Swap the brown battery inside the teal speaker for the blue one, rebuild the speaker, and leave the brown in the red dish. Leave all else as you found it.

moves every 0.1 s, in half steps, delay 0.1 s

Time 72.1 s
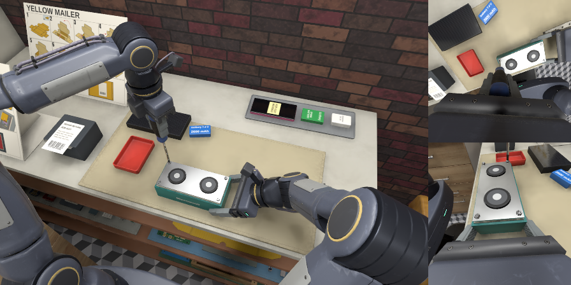C552 R494680348423558527533500595090e543584283 L461632368500600500569500427029e393578329

hold
L499500498498456501500
L498500497498412501500
L498500497500398500500
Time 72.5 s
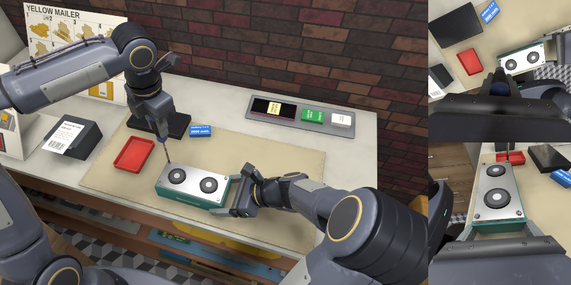C552 R494680348423558527533500595090e543584283 L461632368500600500578500437029e393578328

L499500496500398500500
L499500496498396501500
L499500496498398501500
L499500496500396500500
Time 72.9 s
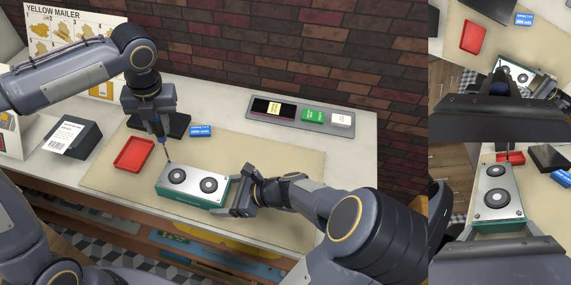C552 R494680348423558527533500595090e543584283 L461632367500600500598500520029e395576324

L499500496498398501500
L501500497498398501500
L501500497498396501500
L499500498498396501500
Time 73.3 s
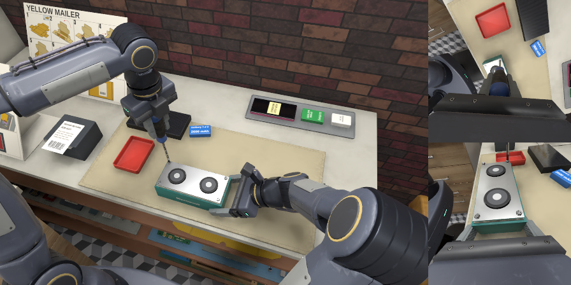C552 R494680348423558527533500595090e543584283 L462632367500600500555500584029e397574322

L499500498498398501500
L499500498498396501500
L499500498498398501500
L499500498498396501500
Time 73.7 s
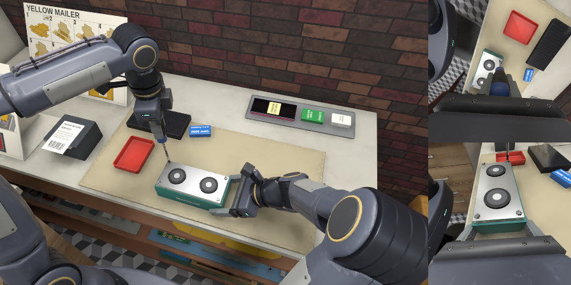C552 R494680348423558527533500595090e543584283 L462632367501600500480500598029e398573320

L499500498498398501500
L499500498498398501500
L499500498498398501500
L499500498498396501500
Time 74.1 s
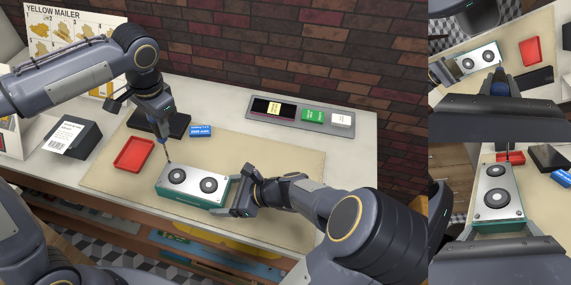C552 R494680348423558527533500595090e543584283 L462632367500600500416500555029e400572319

L499500498498398501500
L497500499498398501500
L497500499498398501500
L497500499498396501500
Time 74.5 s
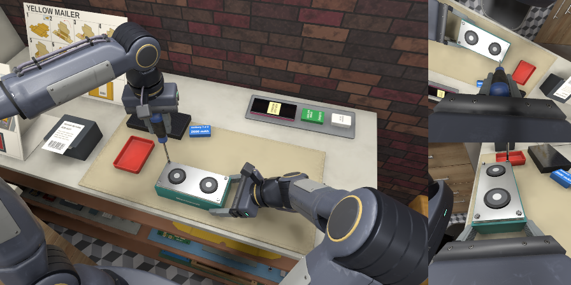C552 R494680348423558527533500595090e543584283 L462632368500600500400500490029e401572318

L496498498500404500500
L498492497500442500500
L498484497498488501500
L499486498498540501500
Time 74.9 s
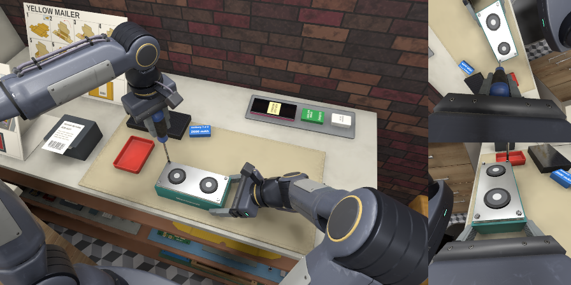C552 R494680348423558527533500595090e543584283 L462631368500600500427500432029e403571316

L502494499500582500500
L501498497500600500500
L501498497500602500500
L499498496500604500500
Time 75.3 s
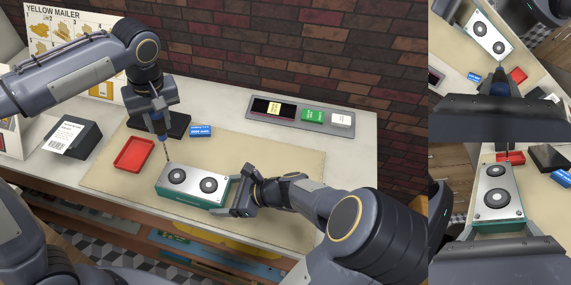C552 R494680348423558526533500595090e543584283 L462630368499600500403499475029e402571317

L498500497500604500500
L498500497499604498500
L499498498499604498500e489508512
L498498497500604500500
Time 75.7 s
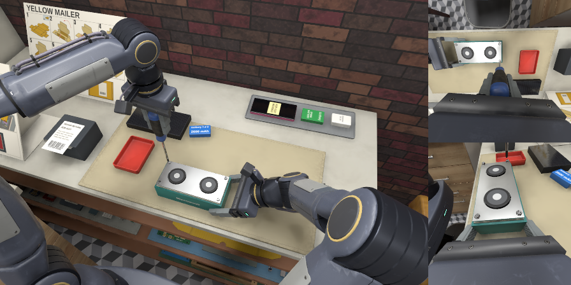C552 R494680348423558527533500595090e543584283 L462630367500600499420500560029e400573320

L498498497500600500500
L498498497500602500500
L496498498500606500500
L498498497500604500500
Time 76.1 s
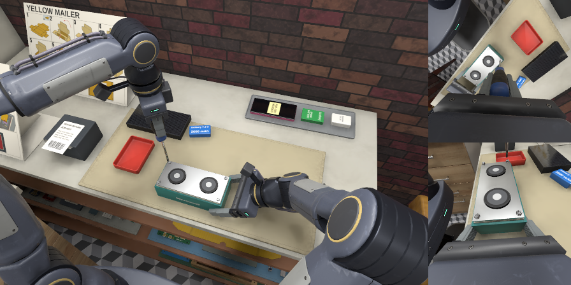C552 R494680348423558527533500595090e543584283 L462630367500600499476500597029e399573321

L499498498500602500500
L497500499500600500500
L497498499500604500500
L497498499502604499500
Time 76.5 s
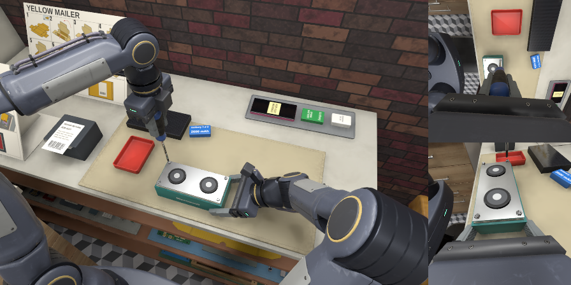C552 R494680348423558527533500595090e543584283 L461630367499600499559501580029e397575323

L497498499500604500500
L497498499500604500500
L497500499500604500500
L497500499500602500500
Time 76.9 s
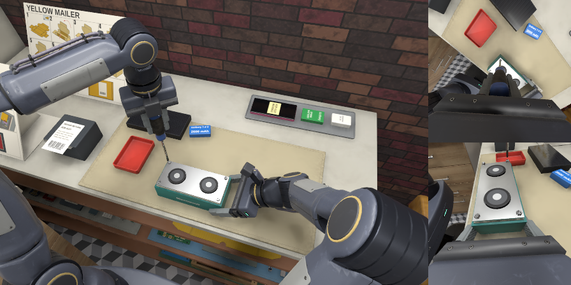C552 R494680348423558527533500595090e543584283 L461630367500600500597500524029e396576324

L499498498500604500500
L500498500500602500500e492512520
L498500501500594500500
L500506500499558498500
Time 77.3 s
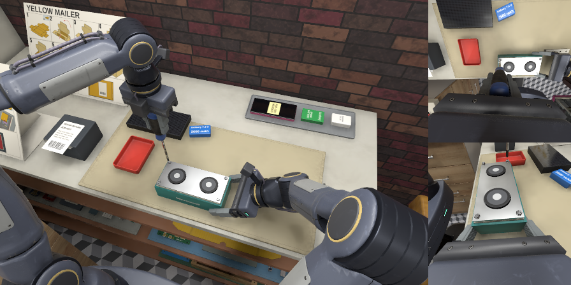C552 R494680348423558527533500595090e543584283 L461630367500600500585501448029e394577327

L499512498500520500500
L499510498
L499504498500500500500
hold
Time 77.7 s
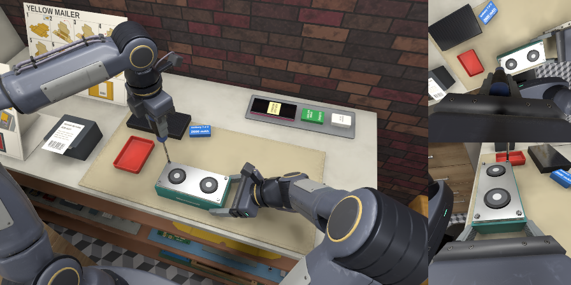C552 R494680348423558527533500595090e543584283 L461632368500600500569500427029e393578329

hold
L498500497500458500500
L498500497500418500500
L498500497500404500500
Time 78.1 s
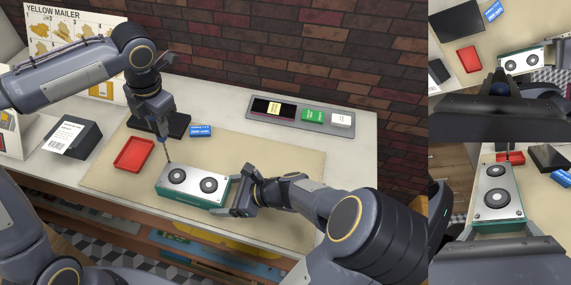C552 R494680348423558527533500595090e543584283 L461632367500600500587500451029e393577327

L498500497498402501500
L499500496499402503500
L499500496499404503500
L498500497500402500500
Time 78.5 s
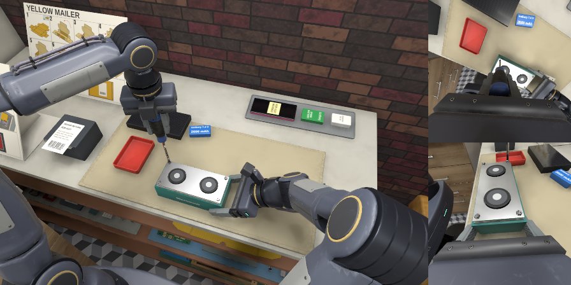C552 R494680348423558527533500595090e543584283 L461632367500600500599500513029e395576325

L498500497500402500500
L499500496499402503500
L501500497499402503500
L499500498498402501500
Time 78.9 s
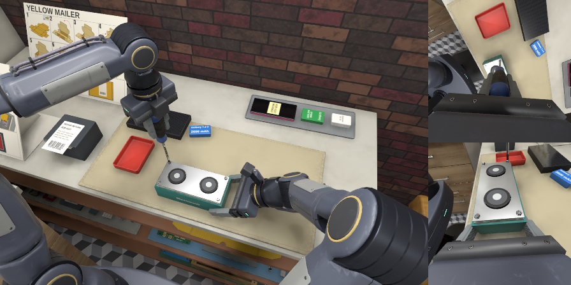C552 R494680348423558527533500595090e543584283 L462632367500600500564499577029e396575323

L499500498498406501500
L498500497498404501500
L499500498498402501500
L499500498498402501500
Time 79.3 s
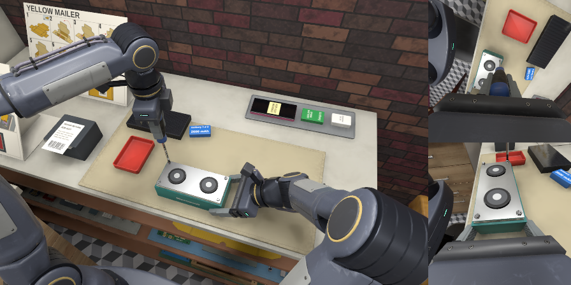C552 R494680348423558527533500595090e543584283 L462632367501600500486500599029e398573321

L501498497499410503500
L499484496499444503500
L502468496498480501500
L524470489500488500500
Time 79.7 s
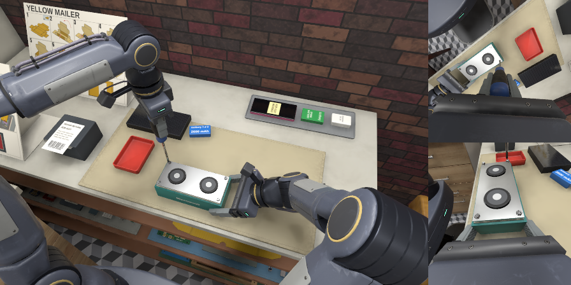C552 R494680348423558527533500595090e543584283 L462629367499600500445500584029e400573320

L547482480500484500500
L561490472500478500500
L567496471502476499500
L567500471502476499500
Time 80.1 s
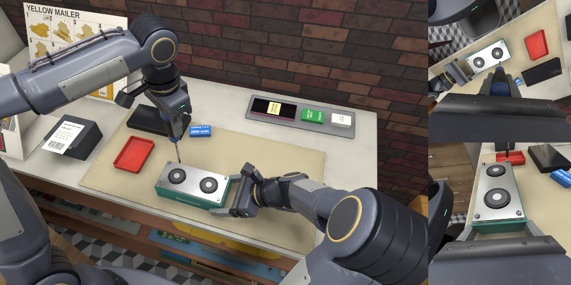C552 R494680348423558527533500595090e543584283 L475626362499600500433499574029e408573322

L569500470499474498500
L569500470499474498500
L567500471500476500500
L555498477502480499500
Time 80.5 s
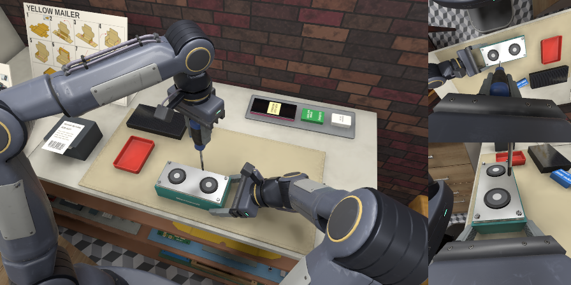C552 R494680348423558527533500595090e543584283 L490627355499600500420500560029e419575324

L541498482502484499500
L519498489
hold
L497500499499500498500
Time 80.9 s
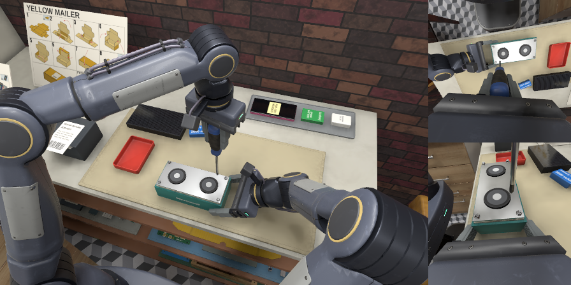C552 R494680348423558527533500595090e543584283 L496627353499600500416499554029e424575324

hold
hold
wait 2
L507502500500490500500
L516508501500480500500
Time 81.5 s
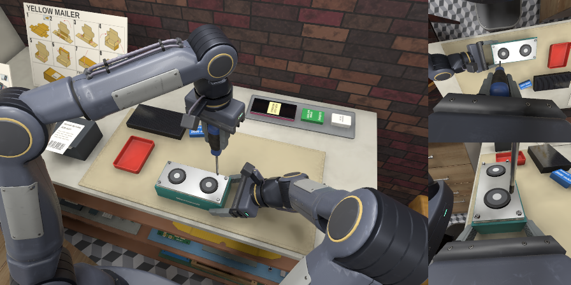C552 R494680348423558527533500595090e543584283 L496627353500600500416500554029e423576324

L520510501500476500500
L520510501500476500500
L514512500502482499500
L506514501502490499500
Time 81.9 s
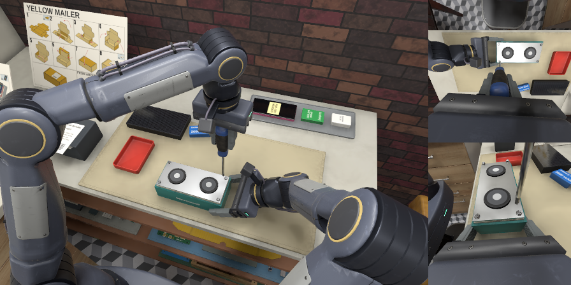C552 R494680348423558527533500595090e543584283 L500629354500600500408500539029e428577324

L500516500500496500500
L499516498
hold
hold
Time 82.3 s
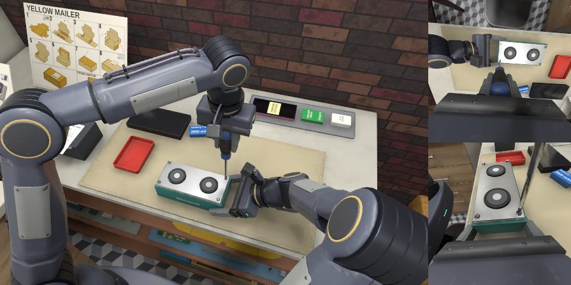C552 R494680348423558527533500595090e543584283 L501632354500600500406500534029e429577325

hold
L497504499500456500500e501502502
L497504499500412500500
L497504499500396500500
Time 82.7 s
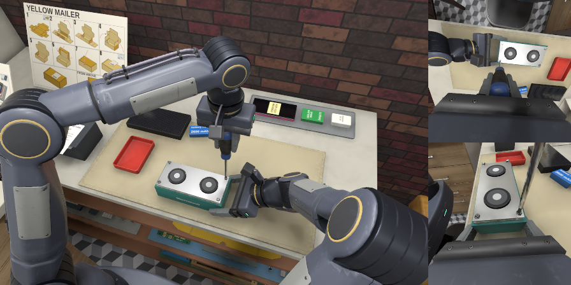C552 R494680348423558527533500595090e543584283 L501632354500600500401500512029e429577324

L497504499500398500500
L497504499500396500500
L497504499500396500500
L496504498500396500500
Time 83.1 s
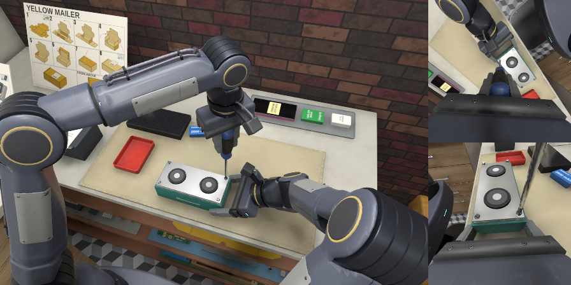C552 R494680348423558527533500595090e543584283 L501632354500600500421500438029e431575320

L496504498500404500500
L496504498500438500500
L498504497500478500500
hold
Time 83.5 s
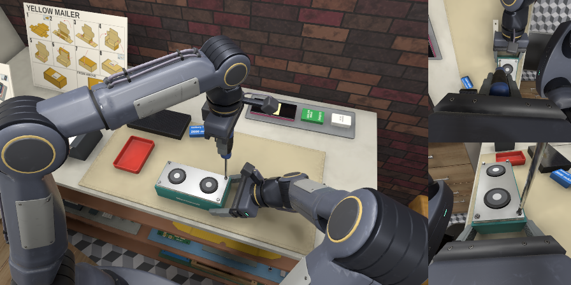C552 R494680348423558527533500595090e543584283 L501632354500600500464500407029e432575317

hold
L498486497
L496472491
L494470477
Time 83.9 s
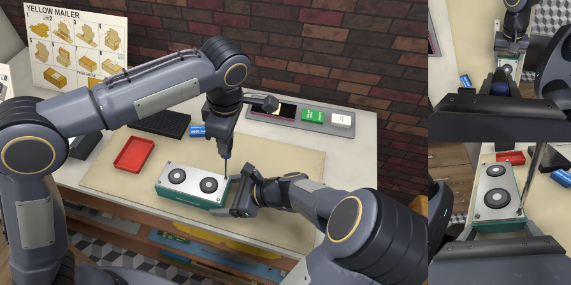C552 R494680348423558527533500595090e543584283 L501631354500600500466500406029e431574317

L493478468
L492488478
hold
hold
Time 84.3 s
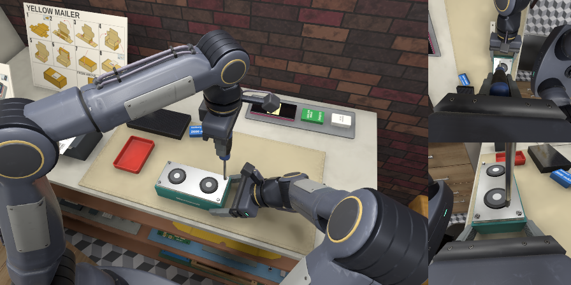C552 R494680348423558527533500595090e543584283 L500627349500600500466500406029e430573315

hold
L499498498
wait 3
L497498499500514500500
L497498499500528500500
L499498498500534500500
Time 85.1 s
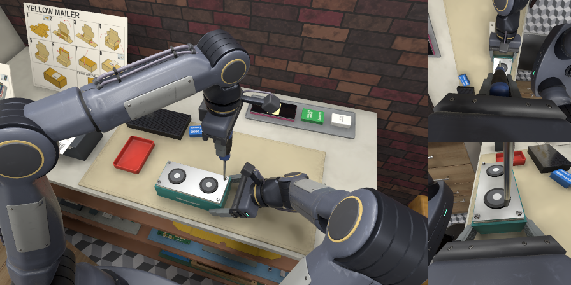C552 R494680348423558527533500595090e543584283 L500627350499600500459500409029e430573315

L499498498500534500500
L497500499500534500500
L499500498499532498500
L499498498499532498500
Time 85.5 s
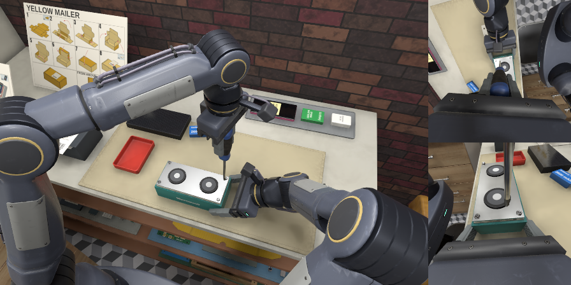C552 R494680348423558527533500595090e543584283 L500627349499600500437500422029e429574317

L497498499500534500500
L497498499500534500500
L499498498500534500500
L498498497500532500500
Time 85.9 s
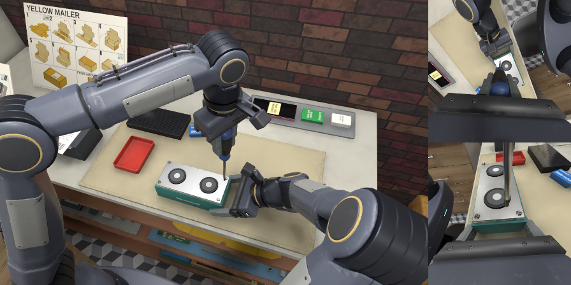C552 R494680348423558527533500595090e543584283 L500627350500600500421500438029e429574318

L498498497500532500500
L499498498500534500500
L499498498500534500500
L497498499500532500500
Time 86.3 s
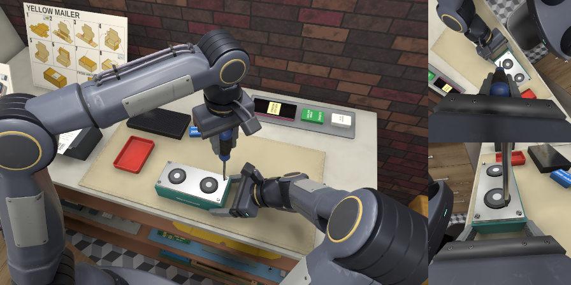C552 R494680348423558527533500595090e543584283 L500627349500600500408500461029e428574319

L497498499502534499500
L499498498502534499500
L499500498500532500500
L499500498500532500500
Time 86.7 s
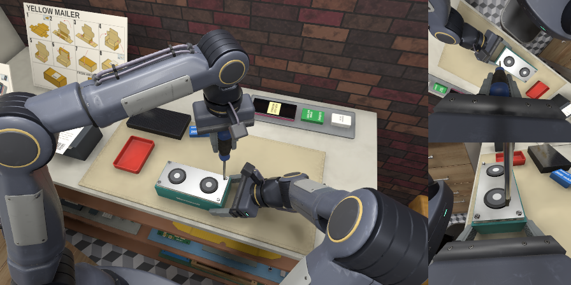C552 R494680348423558527533500595090e543584283 L500627349500600500401500486029e428575320

L497498499500532500500
L498498497500532500500
L498498497500534500500
L497498499500534500500
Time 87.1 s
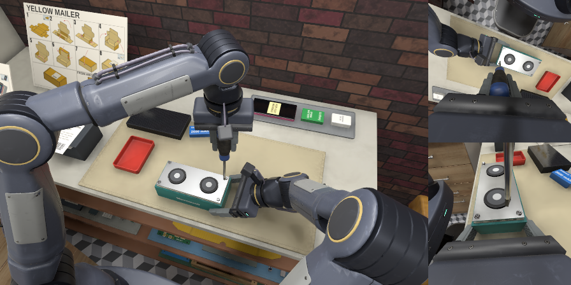C552 R494680348423558527533500595090e543584283 L500627349500600500401500514029e427575321

L498500501500532500500
L501508512500528500500
L503514522500526500500
L502516520500520500500e506512523
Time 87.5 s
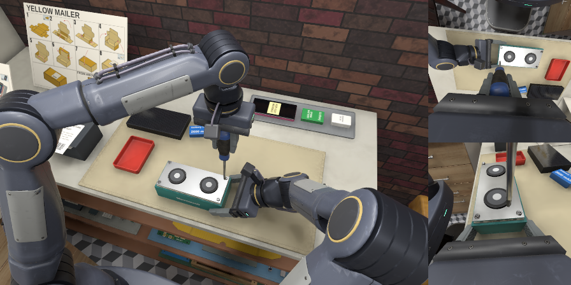C552 R494680348423558527533500595090e543584283 L501628350500600500406500535029e427576323

L502516513500512500500
L499518506500506500500
L498518501
hold
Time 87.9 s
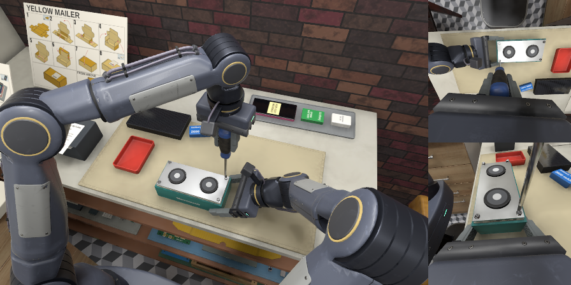C552 R494680348423558527533500595090e543584283 L501632354500600500411500545029e428578326

hold
L497504499500456500500
L497504499500412500500
L497502499500394500500
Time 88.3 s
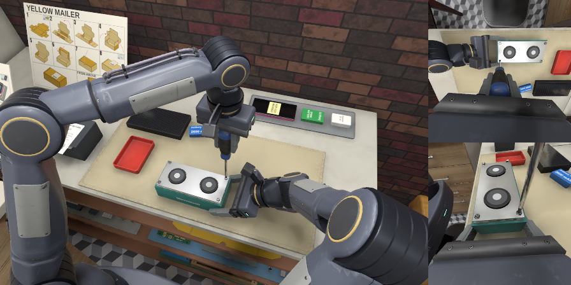C552 R494680348423558527533500595090e543584283 L501633354500600500403500524029e428577324

L497502499500394500500
L497502499500394500500
L497502499500394500500
L497502499500396500500
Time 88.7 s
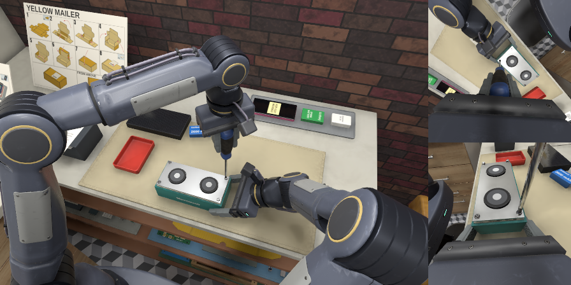C552 R494680348423558527533500595090e543584283 L501633354500600500415500447029e430575320

L496502498500396500500
L498502497500394500500
L498502497500392500500
L498502497500394500500
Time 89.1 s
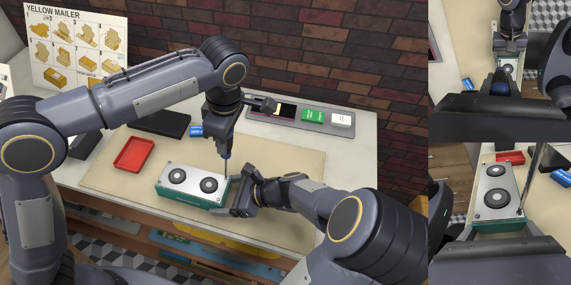C552 R494680348423558527533500595090e543584283 L501633354500600500477500403029e432574316

L498502497500402500500
L498502497500436500500
hold
hold
